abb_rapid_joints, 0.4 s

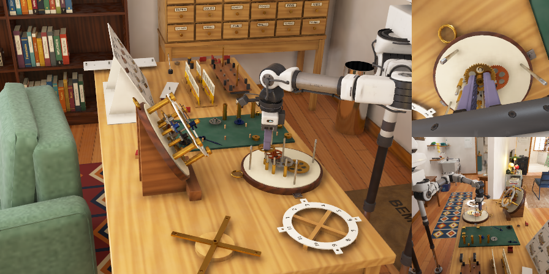R joints -73 99 92 114 83 85 -26, 677 121 94, 1 0 -100, -26 -97 0, 13. Torso joints 608. Base. Camera 1077 1433 848, -14 -87 -48, -99 15 2
MoveAbsJ [-72.5,99.1,91.6,113.7,82.6,84.7,-25.8], vmax, fine, tool0;
g_MoveTo 12.7;
Set_torso [608.4];
Set_base [0.0,0.0,0.0];

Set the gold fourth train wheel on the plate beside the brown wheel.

MoveAbsJ [-72.3,98.5,92.4,113.7,83.4,84.2,-25.4], vmax, fine, tool0;
g_MoveTo 0.0;
Set_base [-0.1,0.2,0.0];
